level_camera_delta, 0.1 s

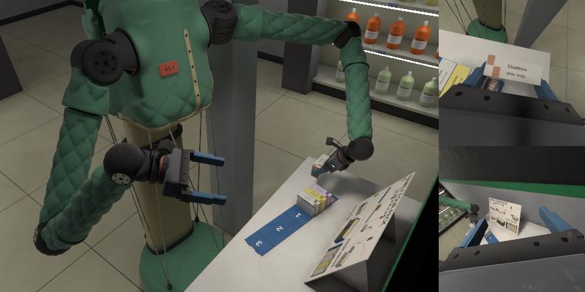R -19 556 589, 96 29 3, 2 2 -100, 110. L 376 986 1105, -49 77 42, 65 0 76, 88. Base. Camera 1937, -2 62 79, 100 4 0

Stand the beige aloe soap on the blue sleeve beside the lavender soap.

R500500500500500500500 L500500499500496500487 B500500500
